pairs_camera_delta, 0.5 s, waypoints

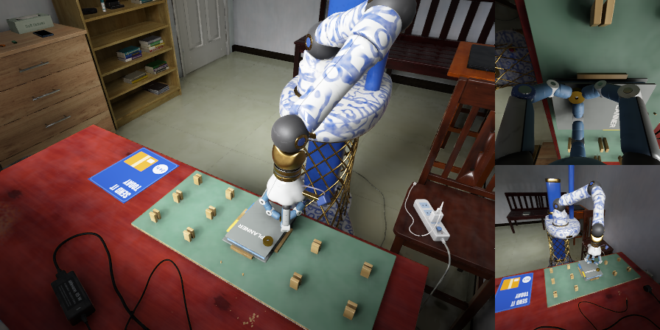R 89 137 778, 2 79 61, -89 29 -35, 17, tips 0 -18 132, 14 8 132, -14 9 132. Base. Camera 1377, -2 -79 -61

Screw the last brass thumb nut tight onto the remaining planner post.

position x=+0 y=-1 z=+1 rotation rx=+1.5 ry=+50.4 rz=+39.0 grip=-15 thumb thumb_x=+0 thumb_y=+8 thumb_z=-4 index index_x=-10 index_y=-6 index_z=-7 middle middle_x=+10 middle_y=-8 middle_z=-7 | base forward=+0 left=+0 turn_left=+0.0
